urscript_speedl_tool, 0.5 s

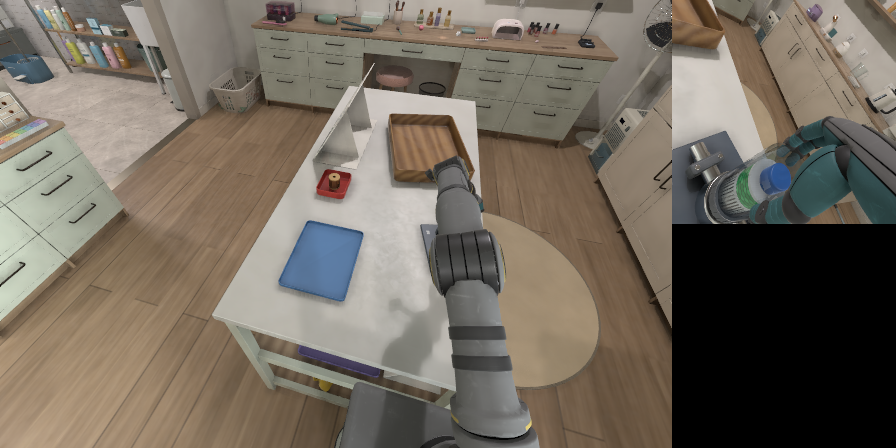R 351 602 569, -2 100 1, 96 1 29, 52, tips 12 5 105, 18 69 105, 3 69 105. Base. Head 16 48. Camera 1554, 0 74 67, 100 0 0

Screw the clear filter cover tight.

speedl(in_tool([-0.001, -0.002, 0.001, 0.00, -0.01, 0.12]), a=5)
rq_move(73)
set_thumb([-0.001, -0.047, 0.004])
set_index([0.002, 0.034, 0.003])
set_middle([-0.001, 0.024, 0.003])
set_base([0.000, 0.000, 0.000])
set_head([0.00, 0.00])
